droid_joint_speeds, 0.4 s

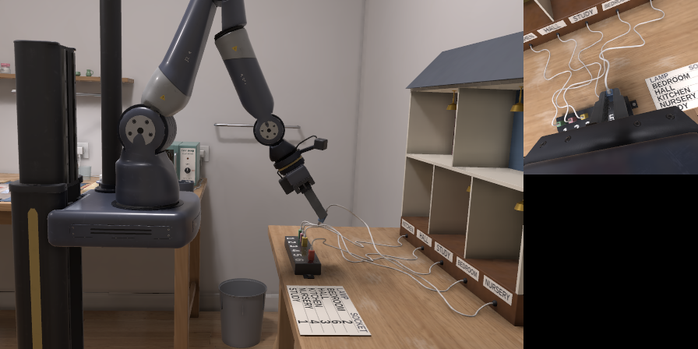R joints 5 31 124 -1 -9 -2, 460 -34 919, 56 -5 -83, -4 -100 3, 12. Torso joints 541. Base. Camera 265 -1107 1158, 5 99 -14, 100 -5 3

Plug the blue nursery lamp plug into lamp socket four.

[-0.32, 0.49, 0.39, 0.20, -1.41, 0.06, 1.00, 0.000, 0.000, 0.000, 0.000]
